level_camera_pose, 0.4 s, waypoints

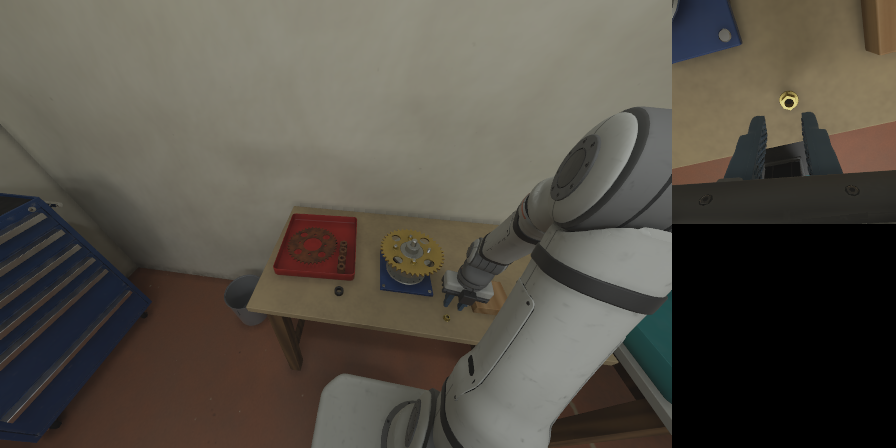R 349 622 335, 0 100 1, 95 0 -30, 28. Base. Head 10 42. Camera 703, 0 67 74, 100 0 0
R587656334500600501595500470028 B500500500 E500500

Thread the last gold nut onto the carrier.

R588672332500600501599500486028 E499500
